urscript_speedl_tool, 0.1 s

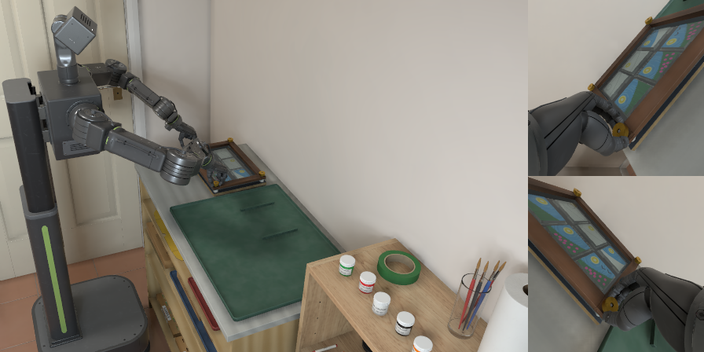R -120 1106 1741, 0 100 0, 81 0 58, 17, tips 13 22 104, 20 53 105, 5 50 105, -8 36 47, -18 35 43. L -261 1106 2017, -1 100 0, -96 -1 -28, 18, tips 12 -21 104, 19 -51 105, 5 -52 105, -9 -36 47, -18 -35 43. Base. Camera 2000, 3 52 85, 100 -6 0

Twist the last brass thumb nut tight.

speedl(in_tool([0.000, 0.004, 0.000, 0.00, 0.00, 0.00]), a=5) # right
rq_move(248) # right
set_thumb([0.000, 0.000, 0.000]) # right
set_index([0.000, 0.000, 0.000]) # right
set_middle([0.000, 0.000, 0.000]) # right
set_ring([0.000, 0.000, 0.000]) # right
set_little([0.000, 0.000, 0.000]) # right
speedl(in_tool([0.002, -0.005, 0.000, 0.00, 0.00, 0.00]), a=5) # left
rq_move(246) # left
set_thumb([0.000, 0.000, 0.000]) # left
set_index([0.000, 0.000, 0.000]) # left
set_middle([0.000, 0.000, 0.000]) # left
set_ring([0.000, 0.000, 0.000]) # left
set_little([0.000, 0.000, 0.000]) # left
set_base([0.000, 0.000, 0.00])
